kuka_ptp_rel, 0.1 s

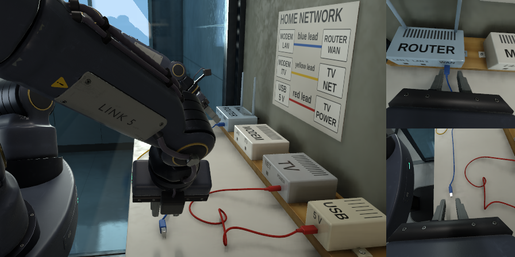R joints 63 31 62 125 -16 42 103, 347 -153 81, 0 60 -80, 100 -8 -6, 24. L joints 52 43 33 80 -27 21 152, 623 466 68, 67 -6 -74, -11 -99 -2, 32. Torso joints 462. Base. Camera 275 -657 372, 22 93 -28, 97 -23 0

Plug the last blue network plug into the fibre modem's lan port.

R: PTP_REL {A1 -0.15, A2 0.06, A3 -0.37, A4 0.31, A5 -0.21, A6 -0.56, A7 -0.11}
L: PTP_REL {A1 1.63, A2 -2.23, A3 2.17, A4 3.23, A5 0.12, A6 0.42, A7 -2.98}
L: GRIP(34.8)
